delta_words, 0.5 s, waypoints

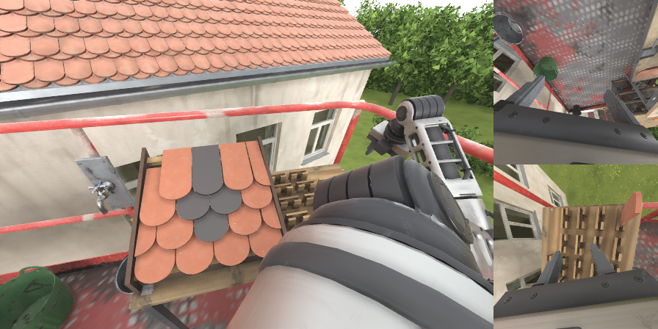R 436 315 450, 23 89 39, 46 25 -85, 52. L -515 190 -232, -38 93 -2, -27 -13 -95, 110. Base. Head -53 37. Camera 592, 0 61 80, 100 0 0

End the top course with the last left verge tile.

R right 129 down 31 near 72 tipnear 13 cw 17 tipright 6 L right 0 B500500500 E501500
